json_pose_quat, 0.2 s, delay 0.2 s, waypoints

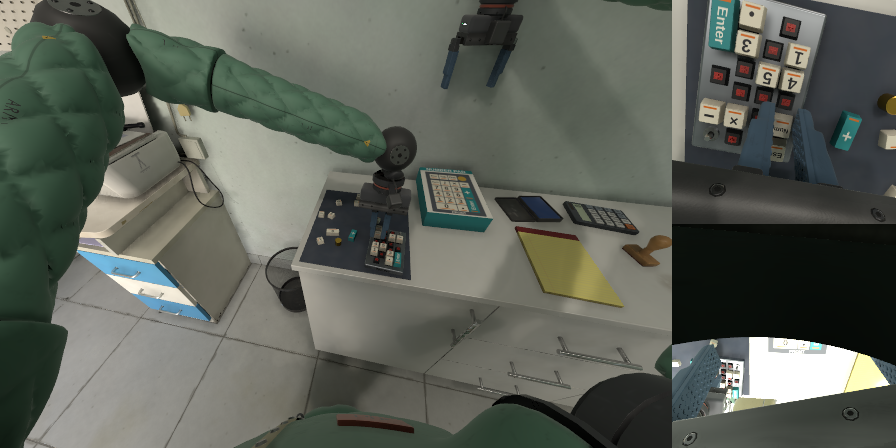R 741 -407 326, 0 0 -100, 0 -100 0, 110. L 522 -162 47, -19 8 -98, 37 93 0, 16. Camera 143 -14 466, 71 -7 -70, -11 -99 0
{"right": {"position": [0.741, -0.407, 0.326], "rotation": [0.001, -1.000, 0.000, 0.001], "gripper": 0.110}, "left": {"position": [0.522, -0.162, 0.047], "rotation": [0.103, -0.186, -0.977, -0.022], "gripper": 0.016}}

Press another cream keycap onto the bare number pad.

{"right": {"position": [0.741, -0.406, 0.326], "rotation": [0.000, -1.000, 0.000, 0.000]}, "left": {"position": [0.522, -0.162, 0.051], "rotation": [0.103, -0.181, -0.978, -0.019], "gripper": 0.020}}
